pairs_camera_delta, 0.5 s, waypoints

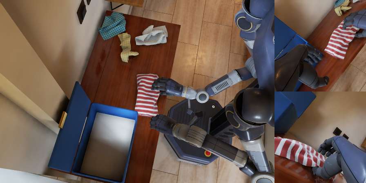R 104 -5 1296, -79 5 62, -57 -43 -70, 43, tips 15 18 124, 21 76 125, 4 76 125, -13 77 121, -28 79 109. L 118 159 1150, -13 30 94, 80 59 -7, 52, tips 15 -13 124, 21 -80 126, 4 -80 125, -12 -81 121, -28 -83 110. Base. Camera 1233, 2 -37 -93

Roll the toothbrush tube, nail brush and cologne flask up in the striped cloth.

R: position x=-13 y=-3 z=+0 rotation rx=+0.1 ry=-0.2 rz=+0.0 grip=+4 thumb thumb_x=+0 thumb_y=-4 thumb_z=+0 index index_x=+0 index_y=+0 index_z=+0 middle middle_x=+0 middle_y=+0 middle_z=+0 ring ring_x=+0 ring_y=+0 ring_z=+0 little little_x=+0 little_y=+0 little_z=+0 | L: position x=+0 y=+0 z=+0 grip=+1 thumb thumb_x=+0 thumb_y=+0 thumb_z=+0 index index_x=+0 index_y=+0 index_z=+0 middle middle_x=+0 middle_y=+0 middle_z=+0 ring ring_x=+0 ring_y=+0 ring_z=+0 little little_x=+0 little_y=-1 little_z=+0 | base forward=+0 left=+0 turn_left=+0.0
